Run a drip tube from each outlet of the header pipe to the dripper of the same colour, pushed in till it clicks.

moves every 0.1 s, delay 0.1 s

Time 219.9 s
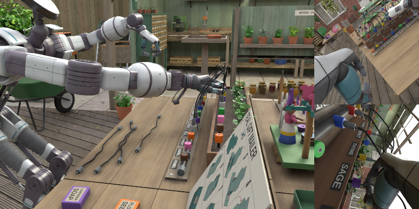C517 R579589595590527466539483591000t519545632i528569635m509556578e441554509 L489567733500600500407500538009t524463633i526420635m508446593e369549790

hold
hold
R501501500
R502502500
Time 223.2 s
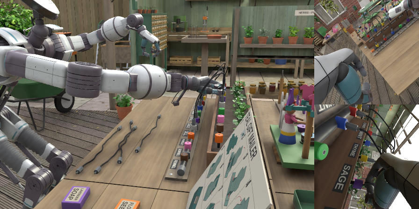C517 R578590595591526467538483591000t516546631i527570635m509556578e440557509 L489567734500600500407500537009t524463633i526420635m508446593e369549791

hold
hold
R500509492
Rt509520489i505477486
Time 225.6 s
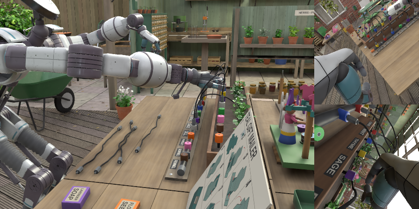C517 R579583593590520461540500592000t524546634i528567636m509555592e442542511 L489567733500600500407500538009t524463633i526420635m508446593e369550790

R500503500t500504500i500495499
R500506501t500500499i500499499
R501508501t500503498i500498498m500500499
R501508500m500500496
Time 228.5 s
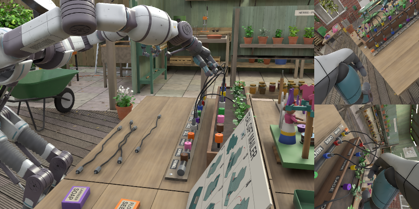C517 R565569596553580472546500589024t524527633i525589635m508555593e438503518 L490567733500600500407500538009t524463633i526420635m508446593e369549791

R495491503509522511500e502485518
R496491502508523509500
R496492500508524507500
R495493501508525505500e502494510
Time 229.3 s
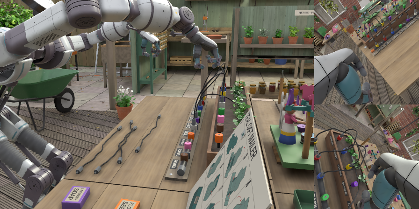C517 R559563596510596474594499534024t524527633i525589635m508555593e441499528 L489567733500600500407500538009t524463633i526420635m508446593e369549791

R494494501501526501500e507504514
R494493500499526500500
R494493499499526500500
R494493498499526500500
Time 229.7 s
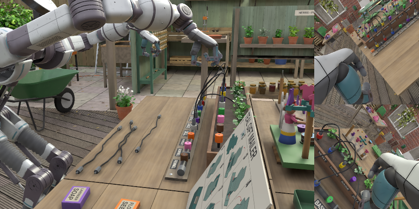C517 R556560596500597475600500501024t524527633i525589635m508555593e442499533 L489567733500600500407500537009t524463633i526420635m508446593e369549791

R494494496499526500500
R495496493499526500500e505494526
R497498490499526501500e504496526
R499499489499523501500
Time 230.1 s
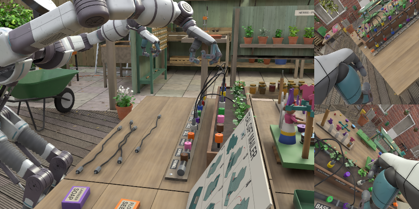C517 R553558595491597477593500463024t524527633i525589635m508555593e444497543 L489567733500600500407500538009t524463633i526420635m508446593e369549791

R501500489499519500500
R502502492499513500500
R502502494499508501500
hold
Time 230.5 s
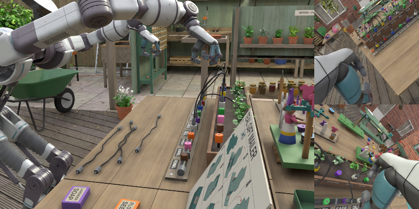C517 R553558590484597480578500437024t524527633i525589635m508555593e446498551 L489567733500600500407500538009t524463633i526420635m508446593e369549791

hold
hold
R502508498
R504518497
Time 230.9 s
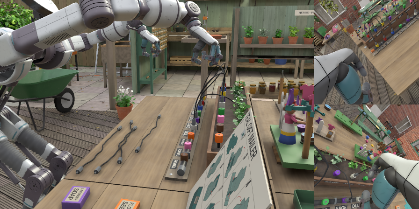C517 R553558590483597480577500436024t524527633i525589635m508555593e446499551 L489567733500600500407500538009t524463633i526420635m508446593e369549791

R506530495e505514498
R508536494e505516498
R508540494e505518498
R507540494500500499500
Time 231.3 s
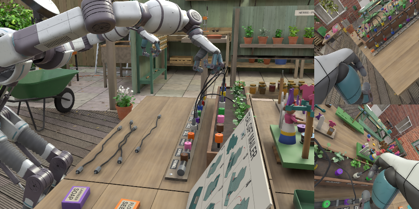C517 R556569588483596480577500436024t524527633i525589635m508555593e449504551 L489567733500600500407500538009t524463633i526420635m508446593e369550791

R505541493
R504540493
R502536493e503515496
R500531495
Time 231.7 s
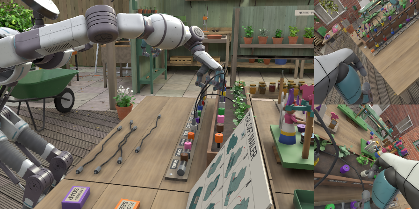C517 R558587585483597480577500436024t524527633i525589635m508555593e451513549 L489567733500600500407500538009t524463633i526420635m508446593e369549791

R498521497
R498513498
R499505498
hold
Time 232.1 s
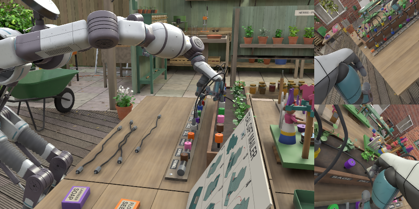C517 R558596583484597480577500436024t524527633i525589635m508555593e452517548 L489567733500600500407500538009t524463633i526420635m508446593e369549791

R500500500
Rt500501500i500498500
Rt500505500i500495500
hold
Ri501495500
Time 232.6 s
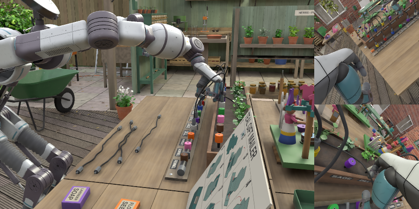C517 R558597583484597480577500436020t524530633i525586635m508555593e452518548 L489567733500600500407500538009t524463633i526420635m508446593e369549791

Rt500502500i501495500
Ri501495500
Rt500502500i500495500
Rt500503500i500495500
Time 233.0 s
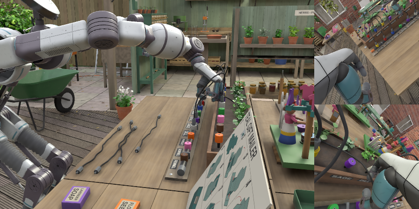C517 R558597583484597480577500436014t524533633i526580635m508555593e452518548 L489567733500600500407500538009t524463633i526420635m508446593e369549791

Rt500504500i500495500
Rt500504500i501495500
Rt500504500i501495500
Rt500503500i501495500
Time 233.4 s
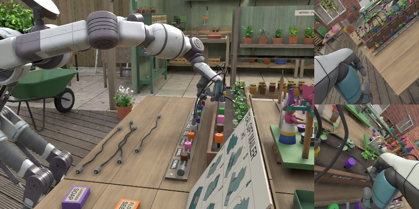C517 R558597583484597480577500436008t524537633i527575636m508555593e452518548 L489567733500600500407500538009t524463633i526420635m508446593e369549791

Rt500503500i500495500
Rt500504500i500495500
Rt500505500i500495500
Rt500505500
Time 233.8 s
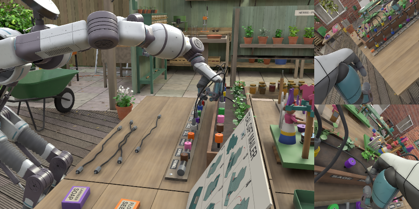C517 R558597583484597480577500436000t524541633i527569636m508555593e452518548 L489567733500600500407500538009t524463633i526420635m508446593e369549791

Rt500505500
Rt500505500
Rt500505500
Rt500505500
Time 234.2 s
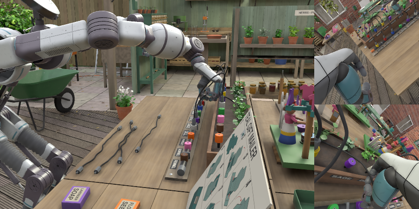C517 R558597583484597480577500436000t524547634i528566636m508555593e452518548 L489567733500600500407500538009t524463633i526420635m508446593e369549791

Rt500501499i500497499
Rt501501498i501497498m500500497
Rm501499496
R500499500t500502499m501500496
R500495500i500498499m500500496
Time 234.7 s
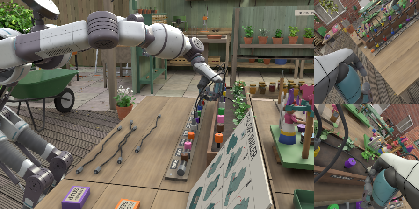C517 R558597583484597480577500436000t524548633i528565635m508554590e452518548 L489567733500600500407500538009t524463633i526420635m508446593e369549791

R500490501
R500481501m500500498
R500472501t501505498i501494497
R498466501t501508496i502491495m500500497e495482500
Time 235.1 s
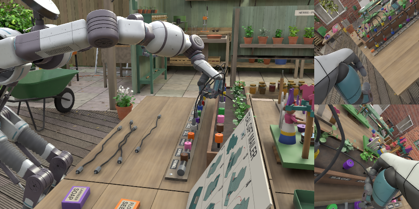C517 R558593584484597480577500436000t524548633i528565635m509554586e452516548 L489567733500600500407500538009t524463633i526420635m508446593e369550791

R496465501t501508496m500500496e494478501
R495464501
R494464500m500500496
R492465500m500501497
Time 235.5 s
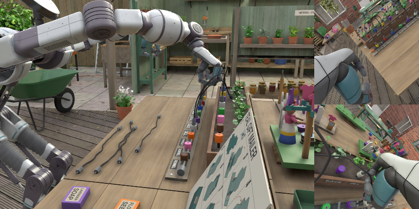C517 R556578584484597480577499436000t524549633i529563635m509554583e449508547 L489567733500600500407500538009t524463633i526420635m508446593e369549791

R489466499e491478495
R487467499m500501498
R486466500
R486470500t502508496
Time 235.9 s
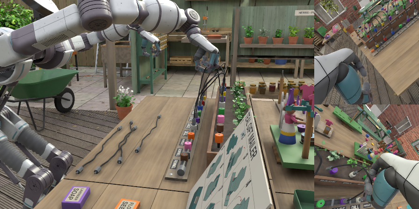C517 R552564583484597480577499436000t524549633i529563635m509556579e445499545 L490567733500600500407500538009t524463633i526420635m508446593e369549791

R488477499
R491486499t502508496
R494493499
R498496500
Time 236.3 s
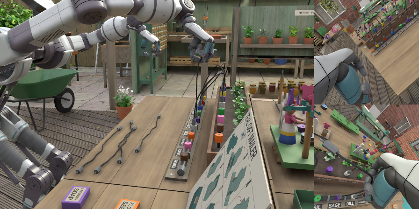C517 R547554583484597480577499436000t524549633i529563635m509556578e442493541 L489567733500600500407500538009t524463633i526420635m508446593e369549791

hold
hold
hold
hold
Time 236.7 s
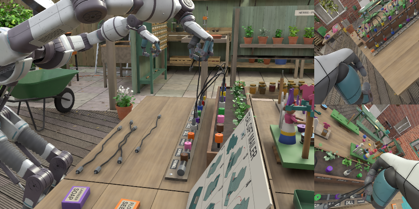C517 R546553583484597480577500436000t524549633i529563635m509556578e442493541 L489567733500600500407500538009t524463633i526420635m508446593e369549791

hold
hold
hold
R497502504500498500500
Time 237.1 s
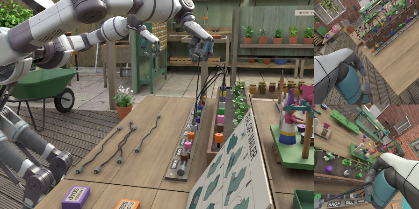C517 R546553583484597480577500436000t524549633i529563635m509556578e442493541 L489567733500600500407500538009t524463633i526420635m508446593e369549791

R494505509500496500500e500503495
R490507516500492500500e500508489
R487510522500487500500e499506487
R486512524500484500500
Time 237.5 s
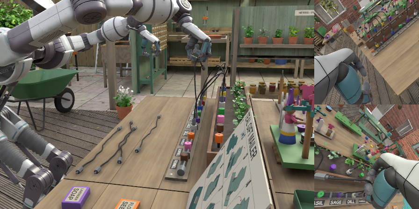C517 R543555588486597479582500443000t524549633i529563635m509556578e442495537 L489567733500600500407500538009t524463633i526420635m508446593e369549791

R486513522500483501500e498508484
R487514521501483501500e501516482
R489515519501483500500e500514483
R490515517501483500500
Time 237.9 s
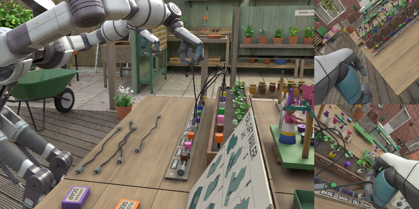C517 R538560596490596475593500463000t524549633i529563635m509556578e442498532 L489567733500600500407500538009t524463633i526420635m508446593e369549791

R490515517501483500500
R491514516501483500500
R492516516500482501500
R493517515500482501500e498508489
